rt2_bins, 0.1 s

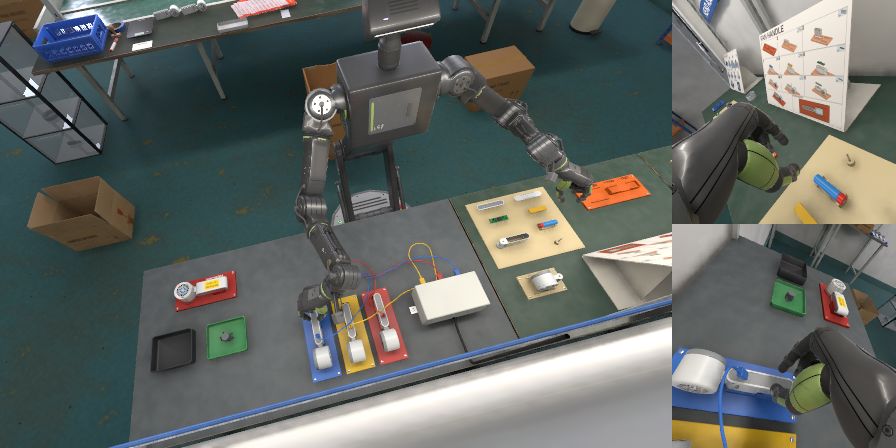R 588 -397 94, 23 -7 -97, -25 -97 1, 8, tips 15 30 123, 16 63 125, 6 43 74, -10 40 65, -21 39 59. L 453 494 160, 28 17 -95, -47 -83 -29, 16, tips 15 -25 124, 15 -69 125, 6 -43 74, -10 -40 66, -21 -39 60. Base. Camera 823 -314 1043, -49 6 -87, 24 97 -7

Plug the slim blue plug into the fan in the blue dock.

0 130 129 127 127 117 134 255 129 136 126 129 120 126 128 128 127 128 127 126 128 129 127 128 128 128 128 128 128 213 128 128 128 128 128 128 128 128 128 128 128 128 128 128 128 128 128 128
